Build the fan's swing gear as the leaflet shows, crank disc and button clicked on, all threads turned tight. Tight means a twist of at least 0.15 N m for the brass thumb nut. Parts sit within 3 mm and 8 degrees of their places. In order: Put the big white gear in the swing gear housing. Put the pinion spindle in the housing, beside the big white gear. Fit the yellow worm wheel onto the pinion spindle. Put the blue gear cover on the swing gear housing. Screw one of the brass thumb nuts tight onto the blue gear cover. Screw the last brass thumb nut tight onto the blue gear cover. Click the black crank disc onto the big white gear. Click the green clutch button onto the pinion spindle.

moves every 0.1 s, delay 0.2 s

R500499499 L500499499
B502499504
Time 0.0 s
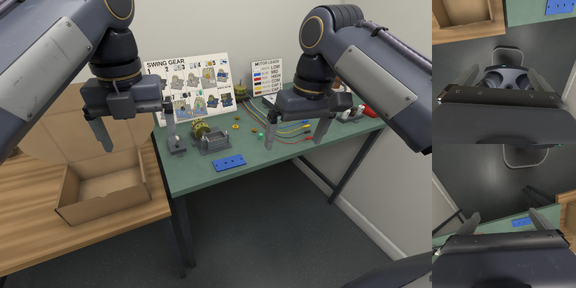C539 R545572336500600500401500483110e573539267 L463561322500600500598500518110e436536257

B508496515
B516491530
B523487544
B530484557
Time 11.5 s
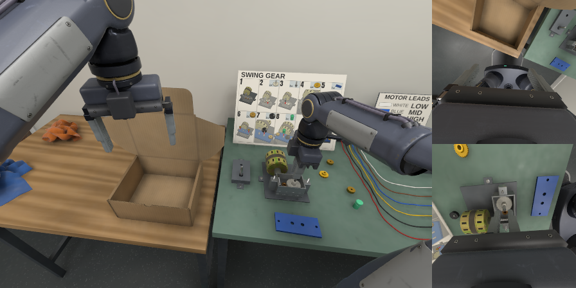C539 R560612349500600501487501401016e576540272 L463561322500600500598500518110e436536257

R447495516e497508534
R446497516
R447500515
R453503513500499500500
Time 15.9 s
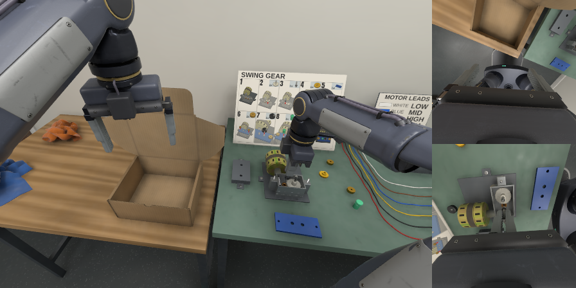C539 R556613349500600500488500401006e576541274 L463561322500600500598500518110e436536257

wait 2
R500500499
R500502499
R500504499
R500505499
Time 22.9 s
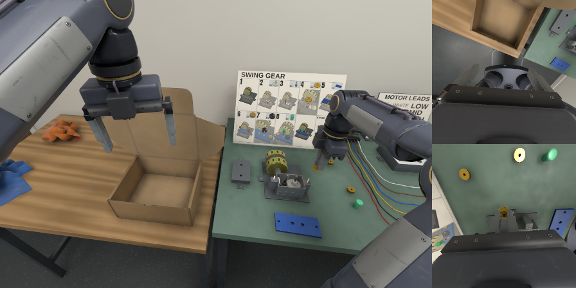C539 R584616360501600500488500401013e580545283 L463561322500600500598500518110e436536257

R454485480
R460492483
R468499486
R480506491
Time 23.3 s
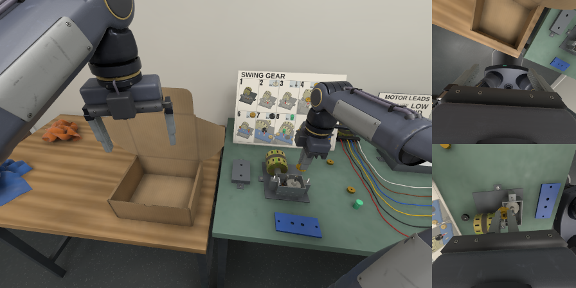C539 R565608352500600500488500401013e576541275 L463561322500600500598500518110e436536257

R491509496
hold
R500502499
hold
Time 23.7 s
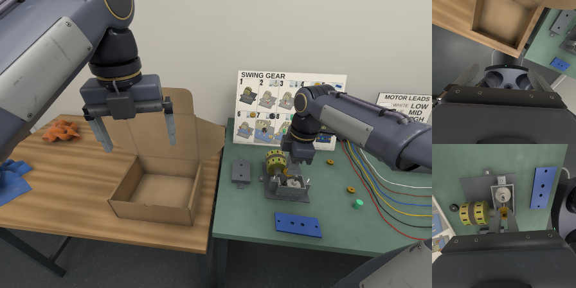C539 R556610349500600500488500401013e576540274 L463561322500600500598500518110e436536257

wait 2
R501501499
R502503499
R502505498
R500505499
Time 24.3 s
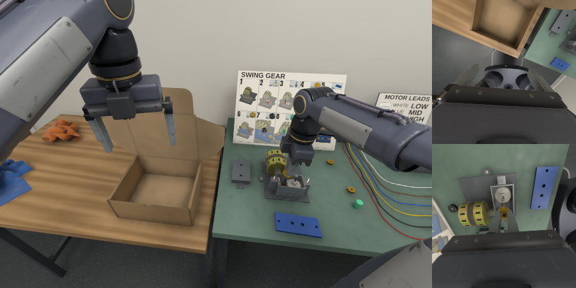C539 R556611349500600500488500401013e576540274 L463561322500600500598500518110e436536257

R500505499
R500505499
R500505499
R499504499
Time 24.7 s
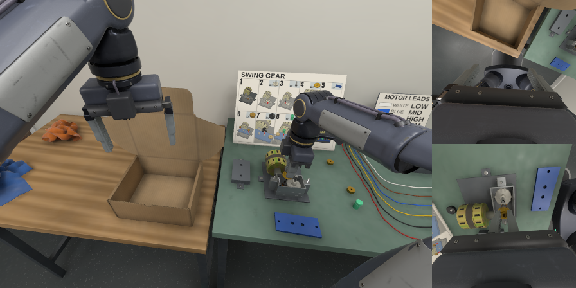C539 R557613349500600500488500401013e576541274 L463561322500600500598500518110e436536257

R499504499
R500504499
R500505499
R500505499
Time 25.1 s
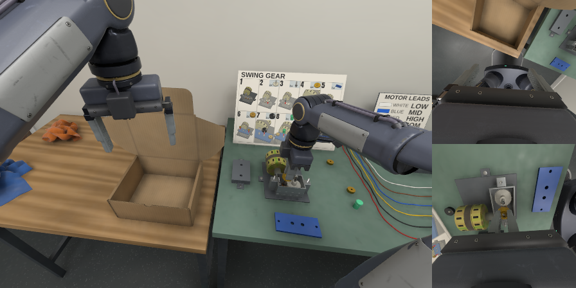C539 R556615349500600500488500401013e576541274 L463561322500600500598500518110e436536257

R499505499
R499504499
R499504499
R500504499
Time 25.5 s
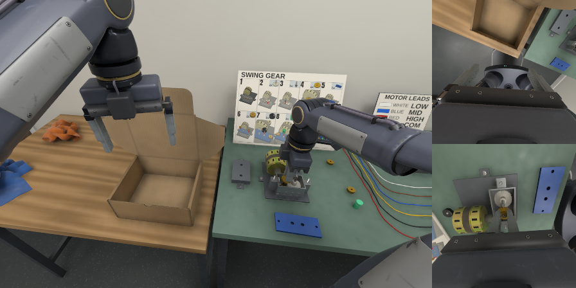C539 R557618349500600500488500401013e576541275 L463561322500600500598500518110e436536257

R500504499
R500505499
R499505499
R499504499
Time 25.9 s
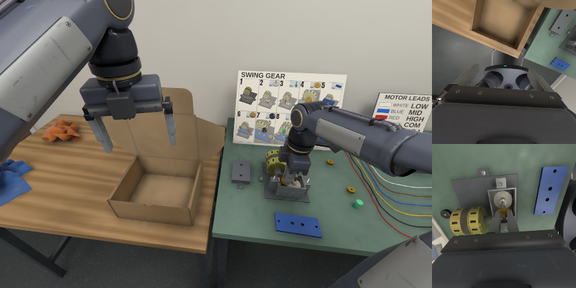C539 R557619349500600500488500401013e576541275 L463561322500600500598500518110e436536257

R500502499
hold
hold
R500500499500500499510
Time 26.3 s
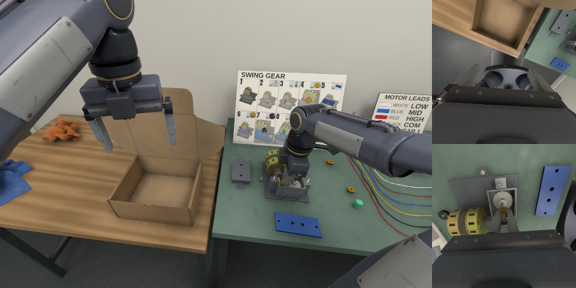C539 R556621349500600500488500401013e576541276 L463561322500600500598500518110e436536257

R500499499
hold
hold
hold
hold
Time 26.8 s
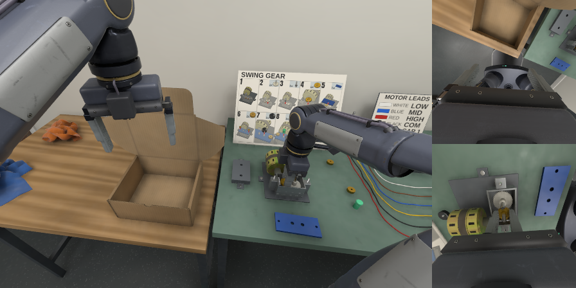C539 R556621349500600500488500401023e576541276 L463561322500600500598500518110e436536257

hold
R500492499
R500484499
R499475498
R499473495500500501540
R500477485500501501540
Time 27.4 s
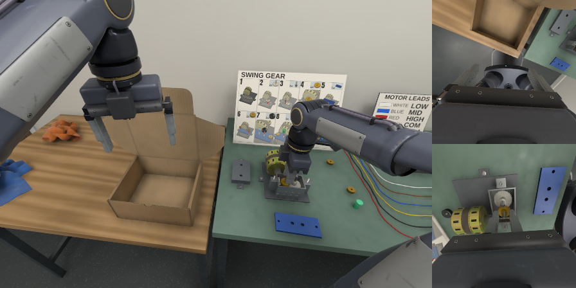C539 R557617349500600500488500401023e576541275 L463561322500600500598500518110e436536257

R502485473500501500540
R502497460500502500540
R502507453500502500540
R503518451500502500535
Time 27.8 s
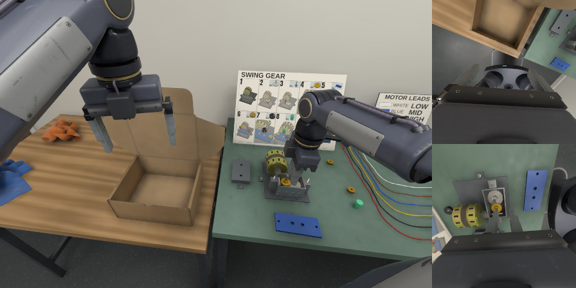C539 R557609339500600500486500401037e574538263 L463561322500600500598500518110e436536257

R503526455
R501530467500501500500
R500530478
R500524488499501500500
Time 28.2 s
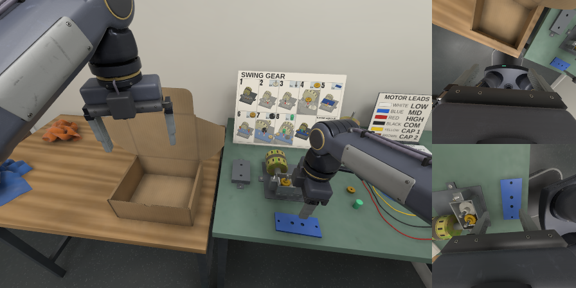C539 R558618323500600501484501401072e571538249 L463561322500600500598500518110e436536257

R500516495
R500509498
hold
hold
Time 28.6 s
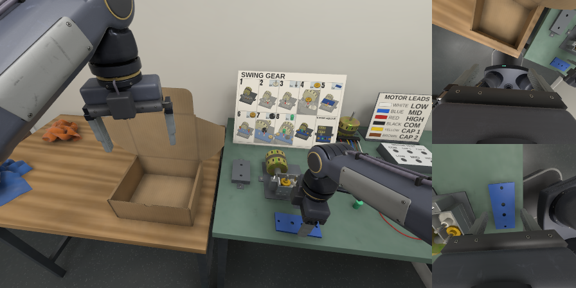C539 R558627318500600500483500401072e570538247 L463561322500600500598500518110e436536257

hold
R500505500
R500511500501500500500
R500512500
R500509499
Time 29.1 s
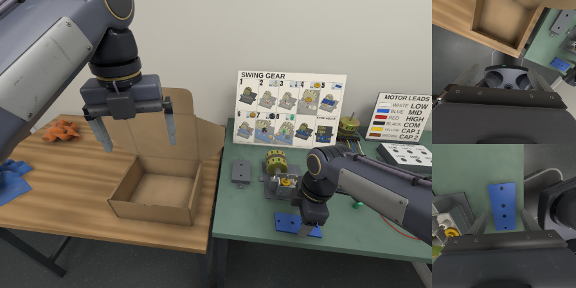C539 R558630318500600500483500401072e570538249 L463561322500600500598500518110e436536257

R499506499
R499503499
hold
hold
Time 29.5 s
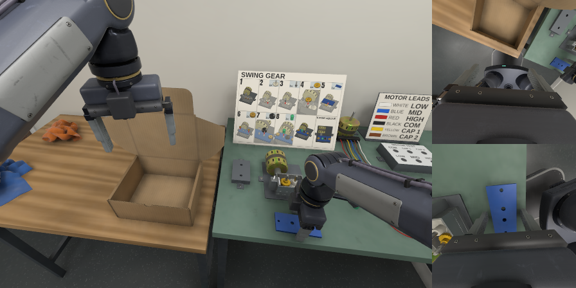C539 R558633318500600500483500401072e571538250 L463561322500600500598500518110e436536257

R500500499500500500460
R500500499500500500460
R500499499500500500460
hold
R500499500500500500460
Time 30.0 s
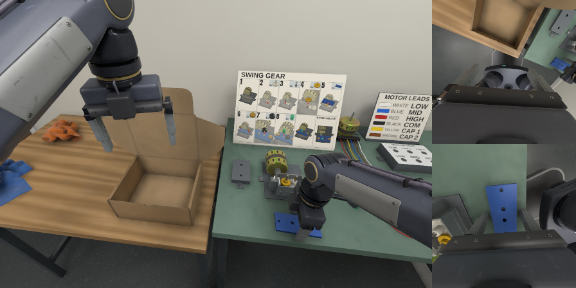C539 R558633318500600500483500401072e571538250 L463561322500600500598500518110e436536257

R500500500500500500460
R500500499500500500490
R499500499500500500490
R499500499500500500490
hold
R500500499
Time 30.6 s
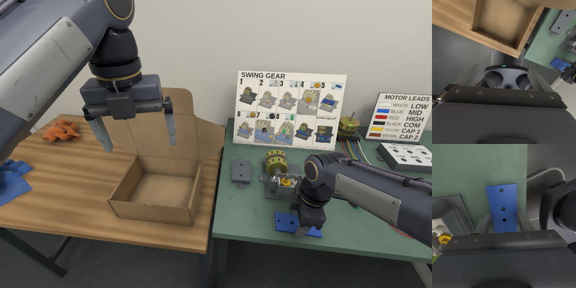C539 R558633319500600500483500401055e571538250 L463561322500600500598500518110e436536257

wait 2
R500492500
R500482502
R500470511
R501463521500499499500
R502460531
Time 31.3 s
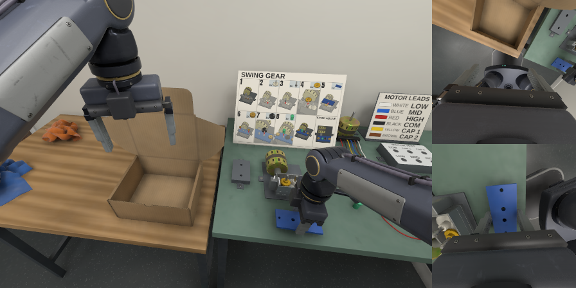C539 R558628320500600500483500401055e571538249 L463561322500600500598500518110e436536257

R502462538500498500500
R501469542500498500500
R502476543500498500500
R502489536
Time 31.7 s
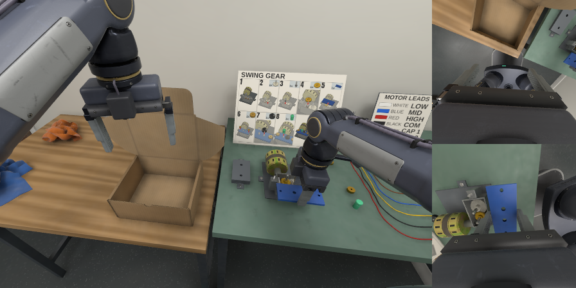C539 R559611336500600500486500401055e573538260 L463561322500600500598500518110e436536257

R501500528501499500500
R500509515501499500500
R500512506
R500508500
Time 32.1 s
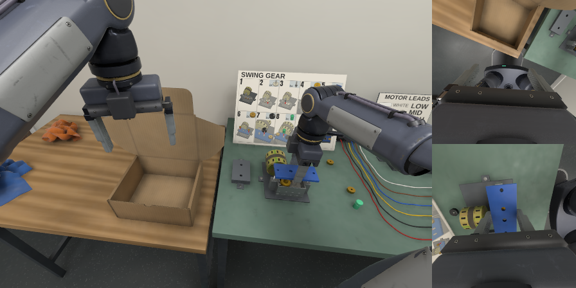C539 R559609347500600500487500401055e575540270 L463561322500600500598500518110e436536257

hold
hold
hold
R500502499
R500504499
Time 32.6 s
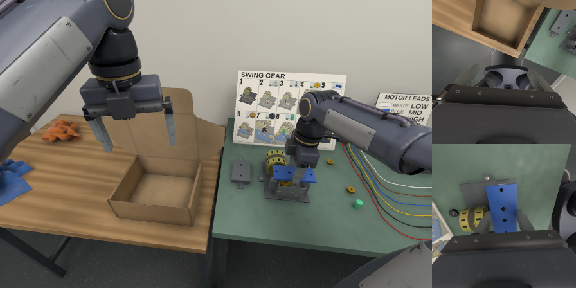C539 R560612348500600500487500401055e575540272 L463561322500600500598500518110e436536257

R500505499
R499504499
R499504499
R500504499
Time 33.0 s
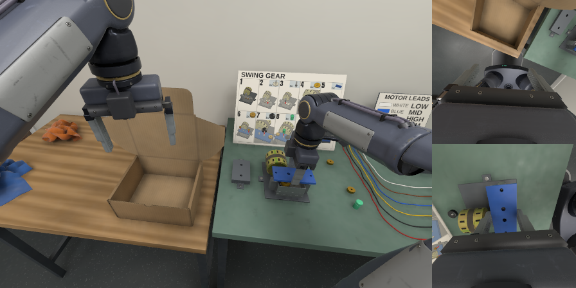C539 R560614348500600500487500401055e575540273 L463561322500600500598500518110e436536257

R500504499
R500504499
R500504499
R500504499
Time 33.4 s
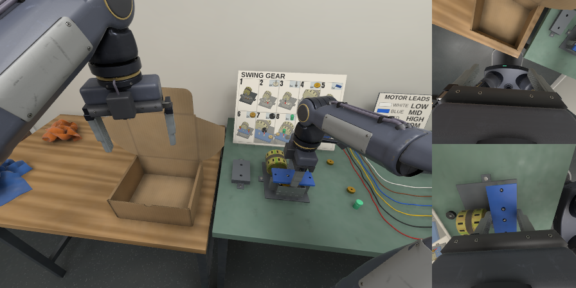C539 R560616348500600500487500401055e575540273 L463561322500600500598500518110e436536257

R499504499
R499504499
R500504499
R500504499
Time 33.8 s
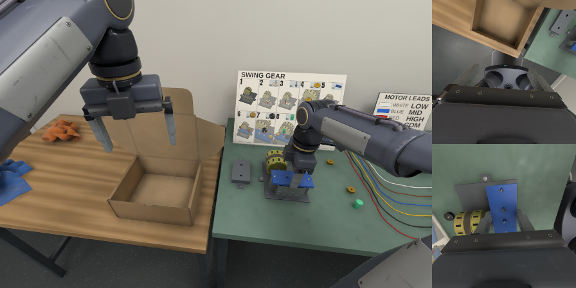C539 R559618348500600500487500401055e576540274 L463561322500600500598500518110e436536257

hold
hold
R499501499500500499510
R500500499500500499509
hold
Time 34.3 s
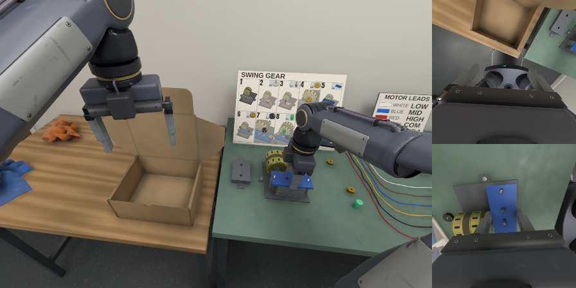C539 R560619348500600500487500401055e576541274 L463561322500600500598500518110e436536257

hold
R499499498
hold
hold
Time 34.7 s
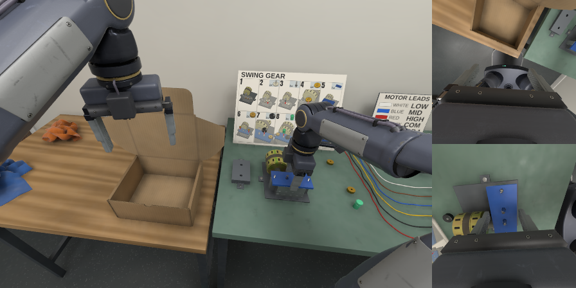C539 R560619348500600500487500401064e576541274 L463561322500600500598500518110e436536257

hold
R500492499
R500484500
R502478501500499501500
R507477504500497501473
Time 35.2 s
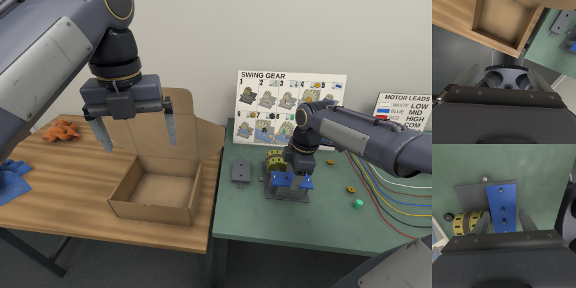C539 R560616348501600500487500401064e575540273 L463561322500600500598500518110e436536257

R519482511500494500500
R530489518500490500500
R539497523500488500500e510509520
R541503525500487500500
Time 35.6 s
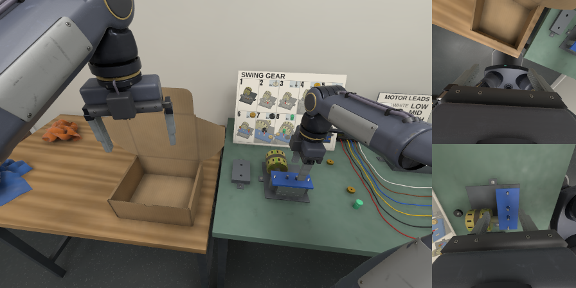C539 R565610352500600500494500400064e576540274 L463561322500600500598500518110e436536257

R542508526501487500500
R542510526501486499500
R542512525501487499500
R542514526500487500500
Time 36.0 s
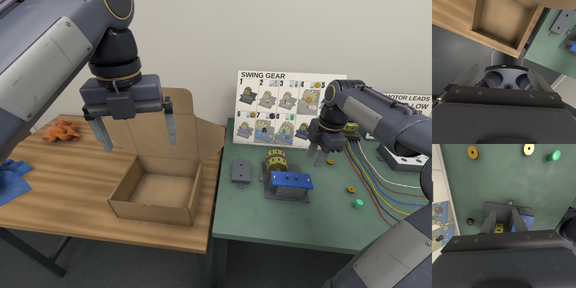C539 R582611362499600500512500401037e580545283 L463561322500600500598500518110e435536257

R541516525500487500500
R539517524501487499500
R534518521501489499500
R527518516501491500500
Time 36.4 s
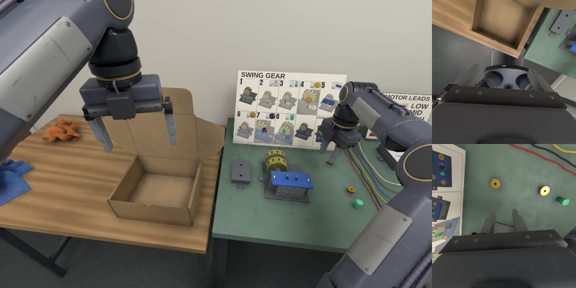C539 R601619374499600500533500406037e587556298 L463561322500600500598500518110e435536257

R517516510500494500500
R507512504
R501506501
hold
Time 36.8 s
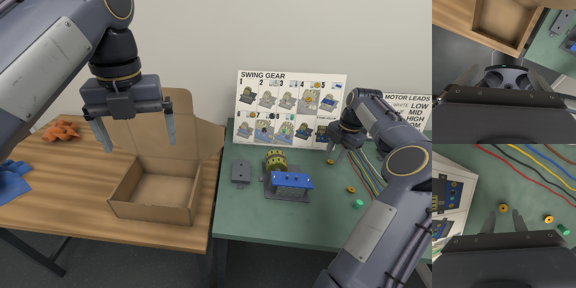C540 R609625379499600499542500409037e589562303 L463561322500600500598500518110e435536257

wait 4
R498498499
hold
hold
hold
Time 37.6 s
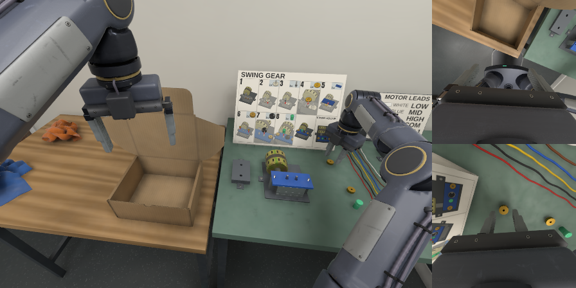C539 R609626380499600500541500409037e590563304 L463561322500600500598500518110e435536257

R500501499501504500500
R500503499501510500500
R500505499500517499500
R499505499500520499500
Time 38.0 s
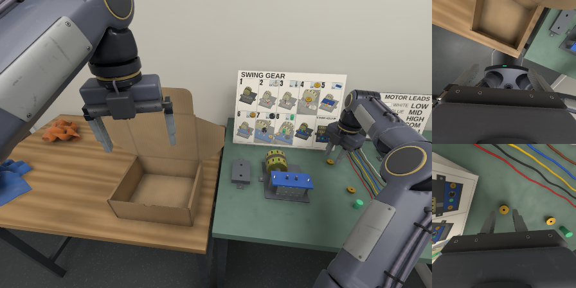C539 R609626380499600500540500408037e590562304 L463561322500600500598500518110e435536257

R499506500500519500500
R500506499500514500500
R500508499500508500500
R500508499
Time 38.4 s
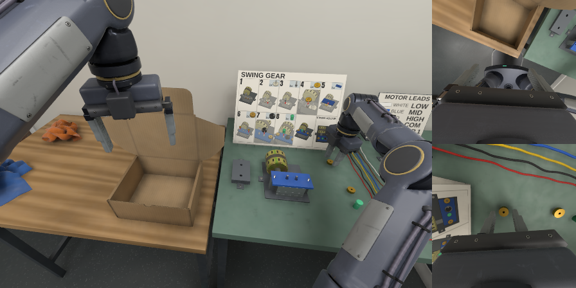C539 R609629380500600500515500401037e589562304 L463561322500600500598500518110e435536257

R500506499
R500502499500500500463
R499500499
hold
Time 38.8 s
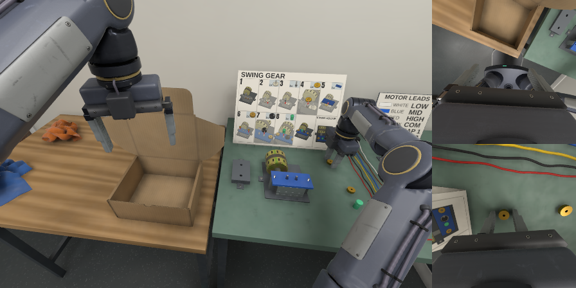C539 R610632380500600500508500400037e589563305 L463561322500600500598500518110e435536257

hold
hold
hold
hold
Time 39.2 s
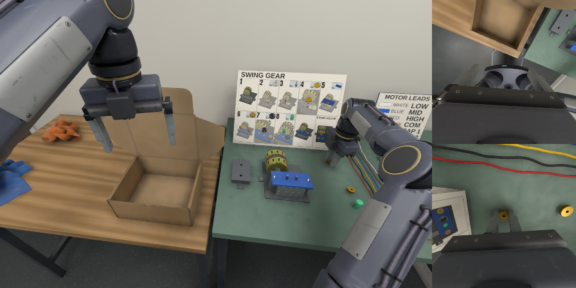C539 R610633380500600500508500400021e589563305 L463561322500600500598500518110e435536257

hold
R498491498501499500500
R495483497501497499500
R486474492500491499500
R476470487499484500500
R467471483500479500500
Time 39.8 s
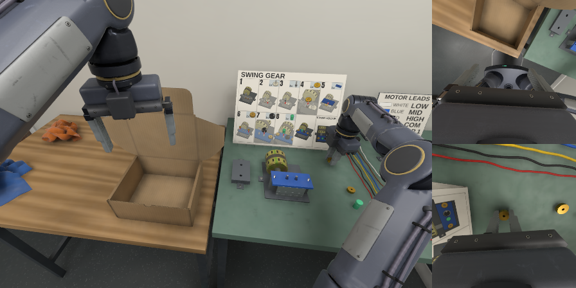C540 R608629379501600501511501401020e589561304 L463561322500600500598500518110e435536257

R462475481500476500500
R460479480500474500500
R460482480499474500500
R459484480500474500500
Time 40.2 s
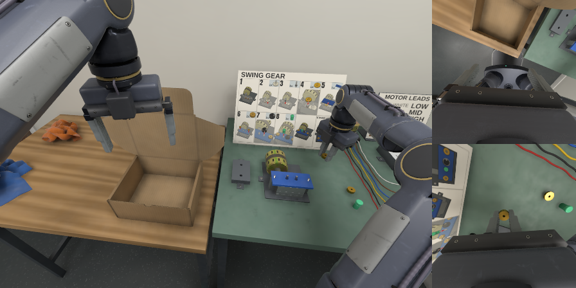C539 R595618373501600501540500409020e585553296 L463561322500600500598500518110e436536257

R460486480500474500500
R458487480500473501500
R459489479499474501500
R459490479499473500500
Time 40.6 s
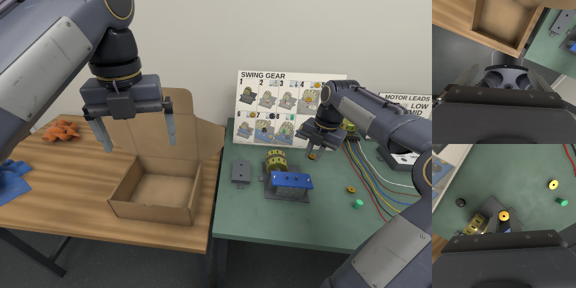C539 R579612365501600501572500430020e581547287 L463561322500600500598500518110e436536257

R459492479500473500500
R458495480500473500500
R460498480500474500500
R464503482500477500500
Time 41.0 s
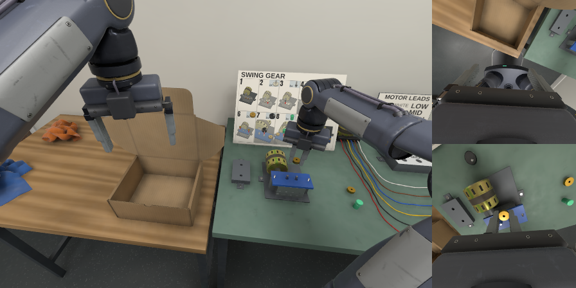C539 R561609357501600501593500463020e579543281 L463561322500600500598500518110e436536257

R470508485500481500500
R482511491500488500500
R492512495500494501500
R497508498
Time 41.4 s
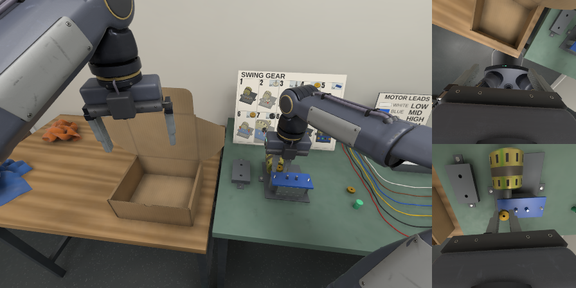C539 R547611350501600501600499494020e577542278 L463561322500600500598500518110e436536257

hold
R500499499
hold
hold
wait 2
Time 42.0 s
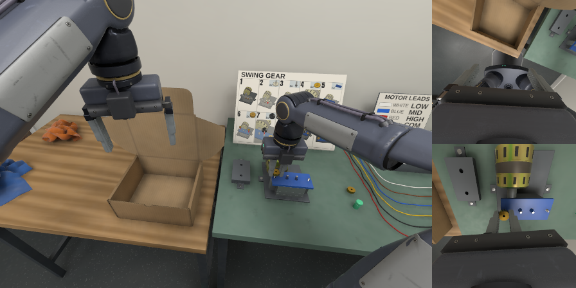C539 R547614349500600501600500496020e577542278 L463561322500600500598500518110e436536257

R501500500
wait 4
R499501499
R499503499499500499500
R499505499
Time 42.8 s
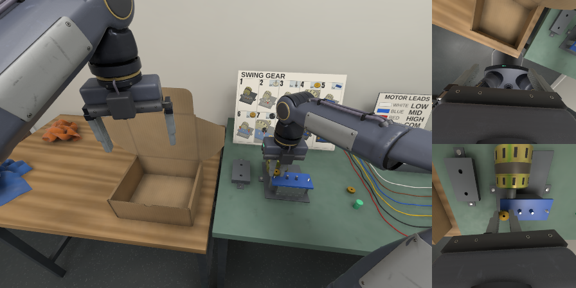C539 R547614350500600501600500496020e577542278 L463561322500600500598500518110e436536257

R500505499
R500505499
R500504499
hold
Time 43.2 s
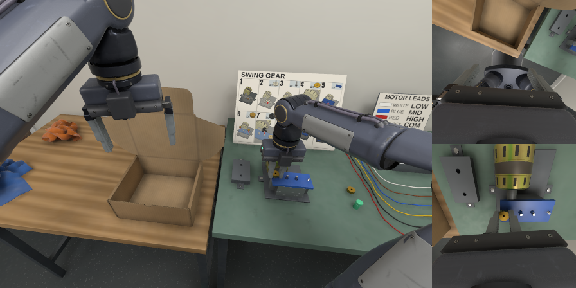C539 R547616350501600500600499496020e577542279 L463561322500600500598500518110e436536257

R500499499
hold
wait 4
R500499499500525500500
R500500499500550500500
